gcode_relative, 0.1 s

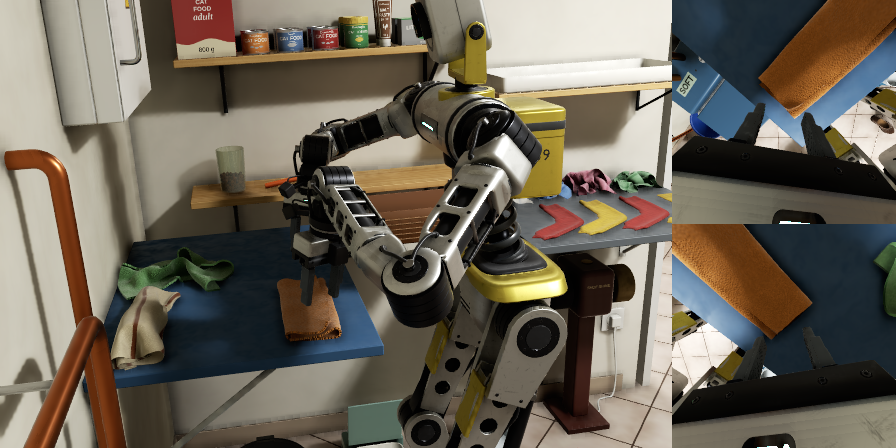R 345 -119 90, 15 9 -98, 85 -52 8, 52. L 345 120 89, 15 -9 -98, -84 -54 -8, 52. Base. Camera 440 1231 588, -11 -94 -31, -99 13 -5

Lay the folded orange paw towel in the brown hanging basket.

T1 G91 G1 X1.0 Y0.6 Z0.1 A0.1 B1.1 C-3.9 S54.8
T2 G91 G1 X1.5 Y-0.4 Z-0.7 A-0.3 B1.1 C4.0 S54.7
